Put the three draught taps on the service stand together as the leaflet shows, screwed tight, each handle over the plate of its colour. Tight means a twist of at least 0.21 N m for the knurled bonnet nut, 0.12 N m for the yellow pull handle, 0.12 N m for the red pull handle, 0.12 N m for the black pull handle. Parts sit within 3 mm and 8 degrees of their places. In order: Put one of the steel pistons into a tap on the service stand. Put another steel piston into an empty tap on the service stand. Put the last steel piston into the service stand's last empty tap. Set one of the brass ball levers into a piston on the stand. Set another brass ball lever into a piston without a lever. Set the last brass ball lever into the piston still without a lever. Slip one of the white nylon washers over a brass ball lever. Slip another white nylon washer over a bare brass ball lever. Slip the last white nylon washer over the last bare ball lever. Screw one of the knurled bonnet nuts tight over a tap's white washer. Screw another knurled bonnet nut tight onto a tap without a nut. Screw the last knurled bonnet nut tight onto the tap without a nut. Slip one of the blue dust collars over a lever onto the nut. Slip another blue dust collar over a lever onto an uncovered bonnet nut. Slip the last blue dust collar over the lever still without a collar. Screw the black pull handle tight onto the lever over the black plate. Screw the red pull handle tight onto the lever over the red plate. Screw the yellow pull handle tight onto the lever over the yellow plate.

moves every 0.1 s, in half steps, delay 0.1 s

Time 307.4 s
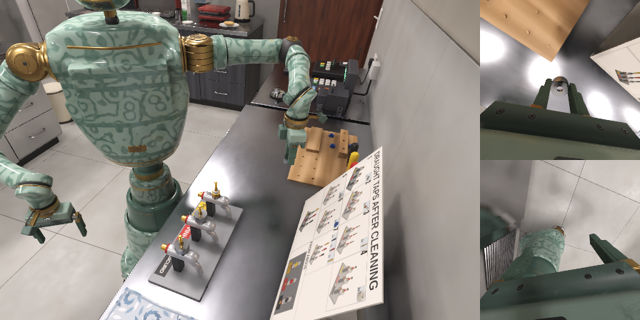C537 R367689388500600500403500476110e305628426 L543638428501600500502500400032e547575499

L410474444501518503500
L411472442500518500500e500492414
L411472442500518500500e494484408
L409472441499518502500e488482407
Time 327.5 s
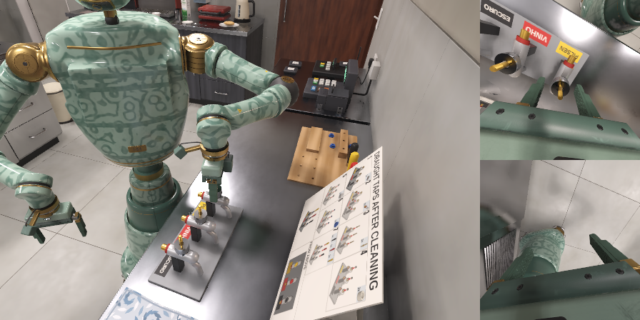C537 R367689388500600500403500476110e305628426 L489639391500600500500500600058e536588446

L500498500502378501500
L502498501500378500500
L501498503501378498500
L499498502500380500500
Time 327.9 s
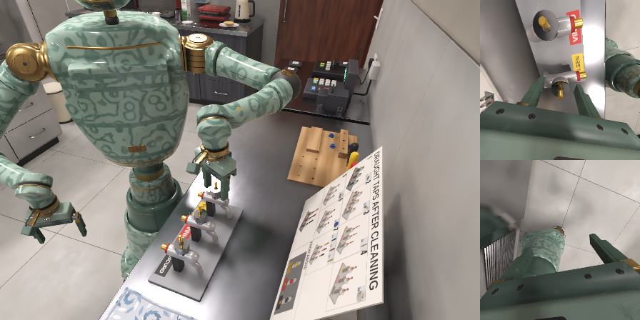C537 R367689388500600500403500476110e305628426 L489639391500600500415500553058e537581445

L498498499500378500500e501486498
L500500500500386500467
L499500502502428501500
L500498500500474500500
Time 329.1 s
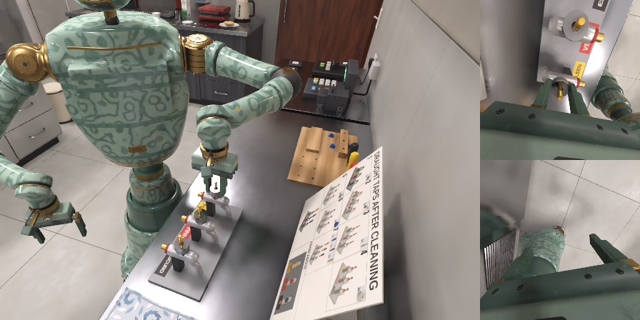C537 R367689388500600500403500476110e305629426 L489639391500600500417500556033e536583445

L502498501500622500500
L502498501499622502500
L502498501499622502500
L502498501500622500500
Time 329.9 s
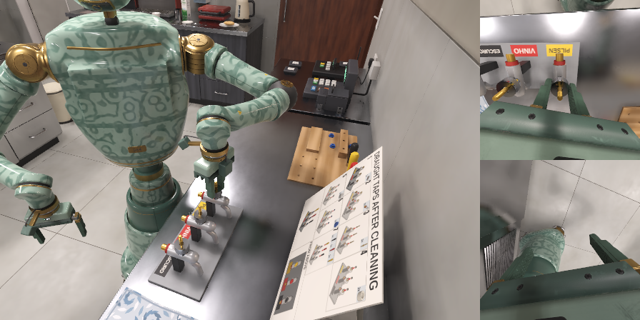C537 R367689388500600500403500476110e305629426 L489639392500600501573500568033e535593446

L501498498497620501500
L501498498497622501500
L501498498499622502500e491532504
L500498500499622502500
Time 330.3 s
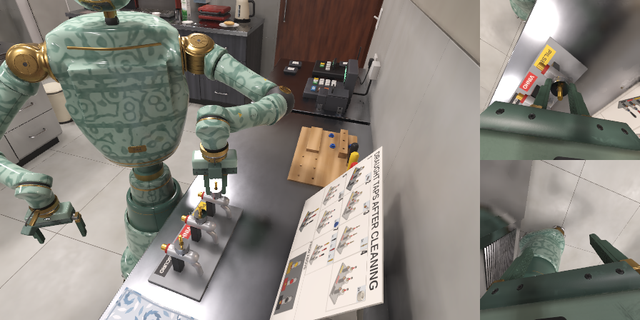C537 R367689388500600500403500476110e305629426 L489639392501600501599499485032e533599446

L500498500498622503500
L500498500498622503500
L500498500499622502500e483534501
L500498500499614502500
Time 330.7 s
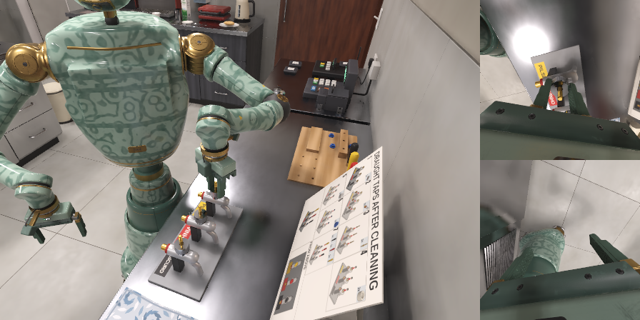C537 R367689388500600500403500476110e305628426 L489639391500600500550500413033e530605446

L500498500499572502500
L500498500500526500500
L500498500500504500500
hold
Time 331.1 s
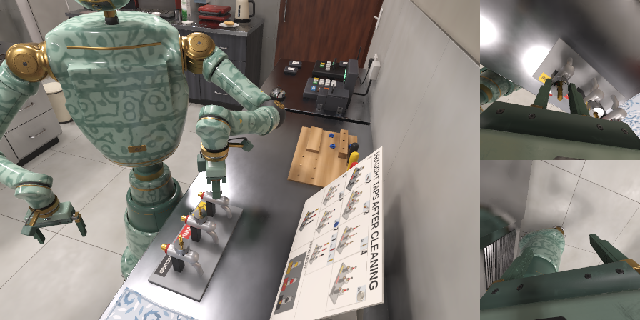C537 R367689388500600500403500476110e305628426 L489639391500600500509500400032e529608446

hold
L500498500500500500514
L500498500500500500512
hold
hold
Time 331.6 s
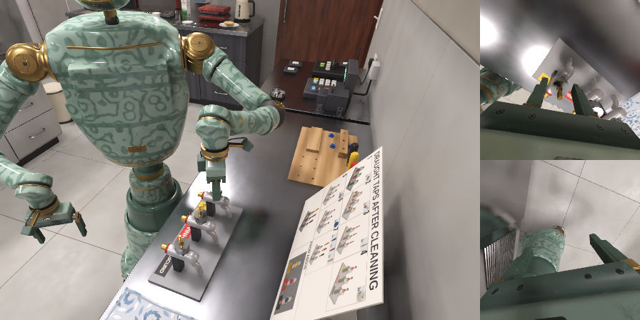C537 R367689388500600500403500476110e305628426 L489639391500600500509500400045e529608446

L499500502500492500514
L499498502500450500500
L500498500501404498500
L502500501501382498500e514472499
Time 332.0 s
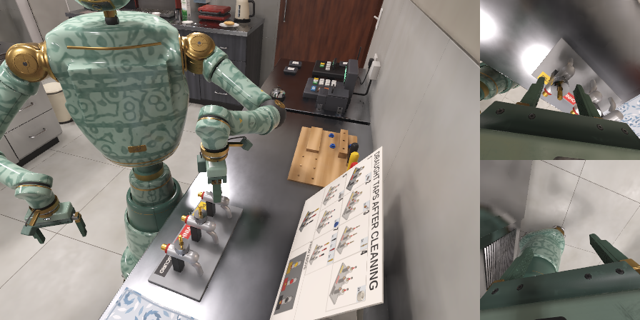C537 R367689388500600500403500476110e305628426 L489639391500600500524500403058e530606446

L499500502500378500500
L499498502500378500500
L500498500500380500500
L500498500500380500500e509476501
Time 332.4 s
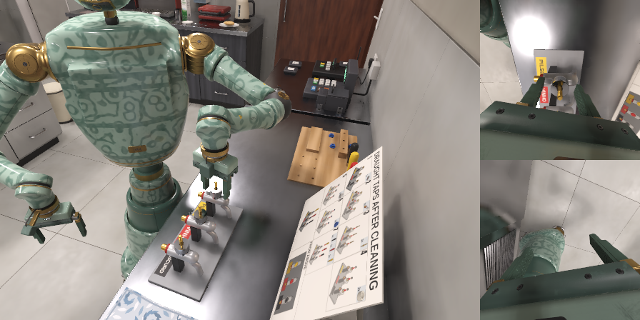C537 R367689388500600500403500476110e305629426 L489639391500600500594500467058e533598446

L500498500500378500500
L499500502501378498500
L499500502501378498500
L500498500500378500500
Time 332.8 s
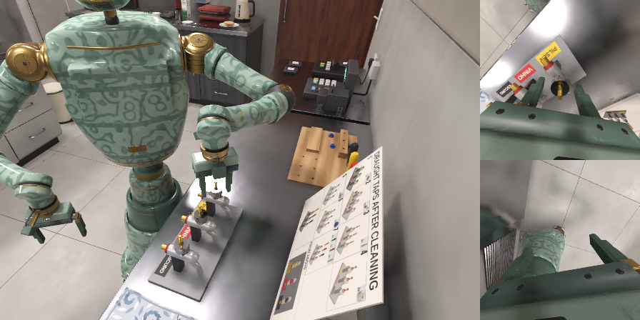C537 R367689388500600500403500476110e305628426 L489639391500600500585500553058e535593446

L500498500500378500500
L502498501500380500500
L502498501500378500500e504484500
L499500502502378501500
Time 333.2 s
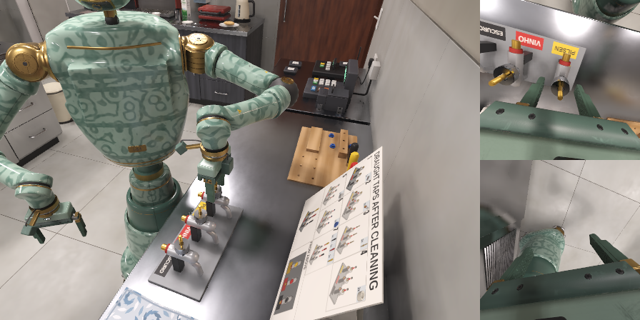C537 R367689388500600500403500476110e305628426 L489639391500600500523500597058e536588446

L499500502502378501500
L500498500501380498500
L500498500501380498500
L500498500500378500500
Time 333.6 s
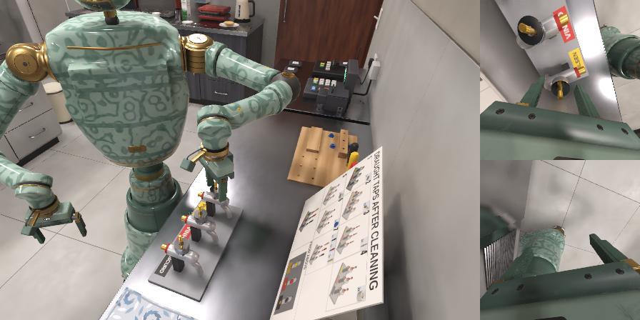C537 R367689388500600500403500476110e305628426 L489639391500600500438500578058e536584445

L500498500500378500500
L499500502500378500500
L499500502500380500500
L499500502500378500500
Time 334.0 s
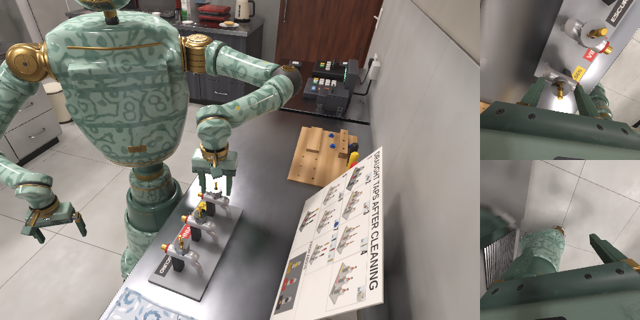C537 R367689388500600500403500476110e305628426 L489639391500600500400500500058e537579445

L500498500500378500500
L500498500500378500500
L500498500500388500500
L499500502500428500500
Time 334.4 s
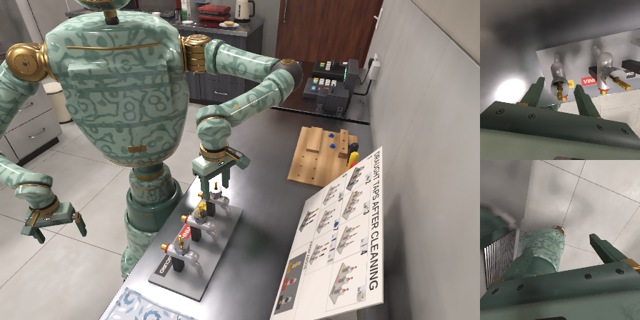C537 R367689388500600500403500476110e305629426 L489639391500600500446500416058e536574444

hold
hold
hold
L500498500500500500467
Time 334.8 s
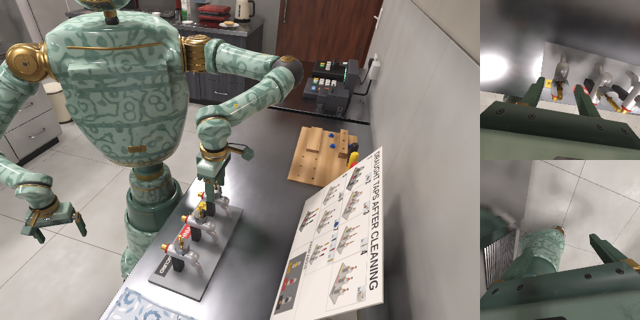C537 R367689388500600500403500476110e305629426 L489639391500600500465500406058e536573444

hold
hold
hold
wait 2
L500500500500528500490
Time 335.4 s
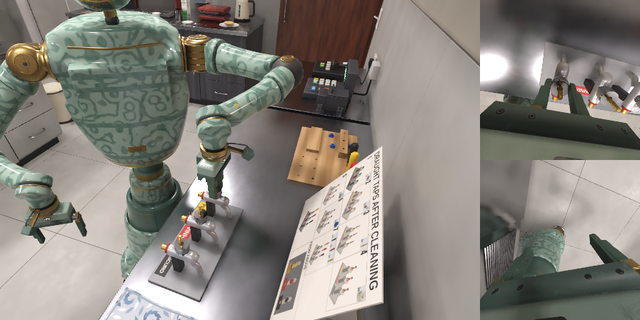C537 R367689388500600500403500476110e305629426 L489639391500600500466500406032e536573444

L500500500500576500500
L500500500499610502500
L500500500499620502500
L500500500499622502500e499528502
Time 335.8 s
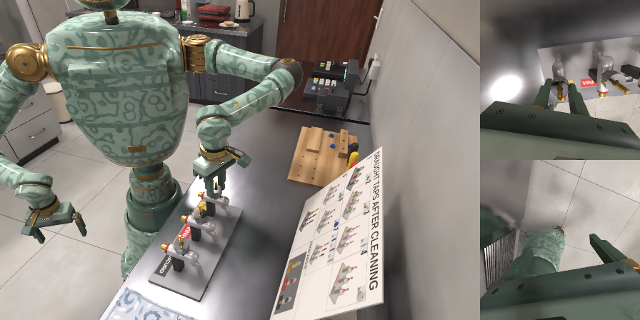C537 R367689388500600500403500476110e305628426 L489639391500600500420500441032e537577444

L500500500499622502500
L500498500499622502500
L500498500499622502500
L500498500499620502500
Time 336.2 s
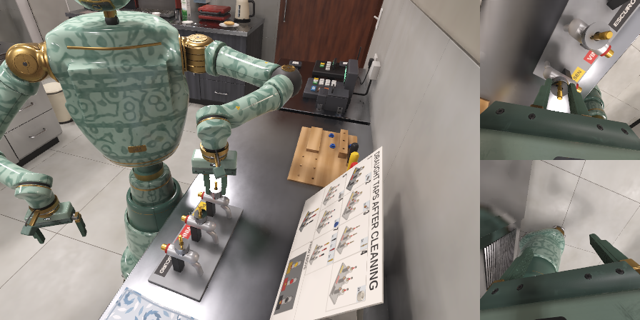C537 R367689388500600500403500476110e305628426 L489639391500600500401500515032e537581445

L500498500500622500500
L500498500500622500500
L500498500499622502500
L500498500499622502500
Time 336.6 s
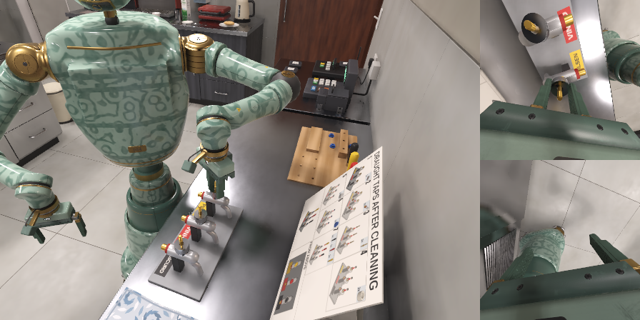C537 R367689388500600500403500476110e305628426 L489639391500600500460500591032e536586445

L500498500500622500500
L500498500500622500500e495528501
L500498500499622502500
L500498500499622502500
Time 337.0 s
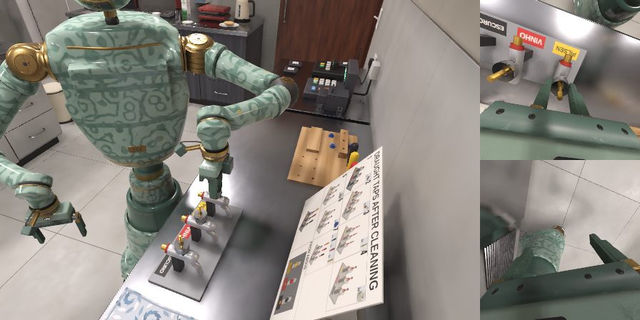C537 R367689388500600500403500476110e305628426 L489639391500600501547499588032e535591446

L500498500497622501500
L500498500497622501500
L500498500499622502500
L500498500499620502500
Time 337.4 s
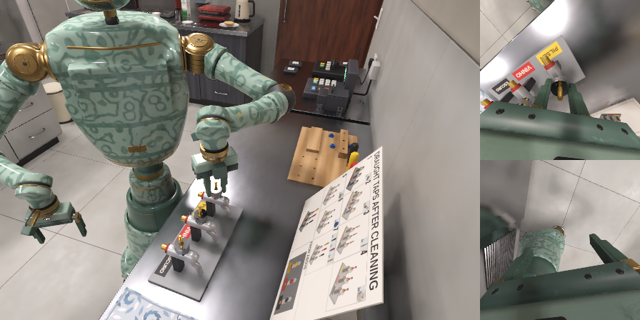C537 R367689388500600500403500476110e305628426 L489639391500600501596499529032e534595446

L500498500499620502500e491534504
L500498500498622503500
L500498500499624502500
L502498501499624502500
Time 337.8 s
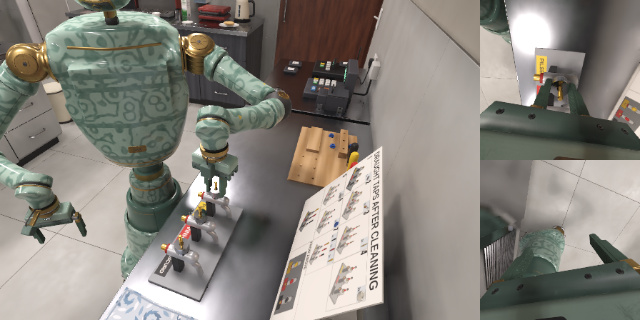C537 R367689388500600500403500476110e305629426 L489639391500600500583500444033e532601446

L502500501501624503500
L502500501500596500500e486528501
L500500500500548500490
L500500500500514500490
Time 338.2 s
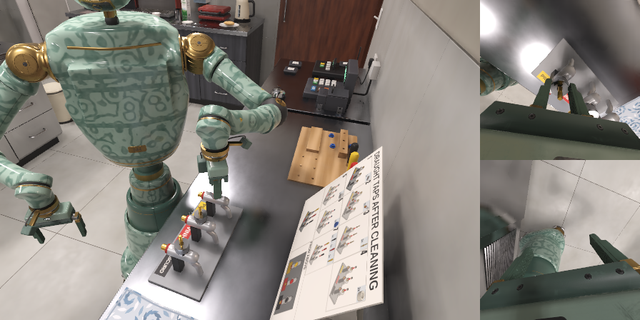C537 R367689388500600500403500476110e305629426 L489639391500600500515500401033e529607446

L500500500500502500490
hold
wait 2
L500500500500500500515
hold
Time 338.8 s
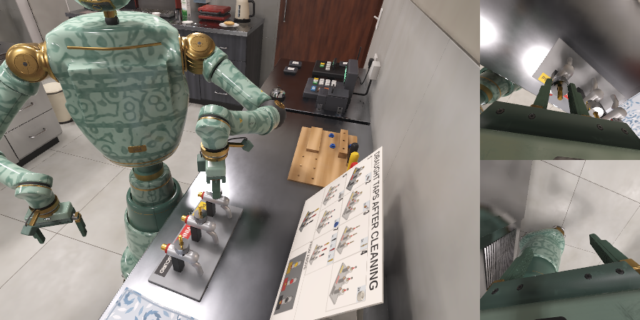C537 R367689388500600500403500476110e305629426 L489639391500600500509500400036e529608446

hold
hold
L499490502500498500500
L501470503500494500500
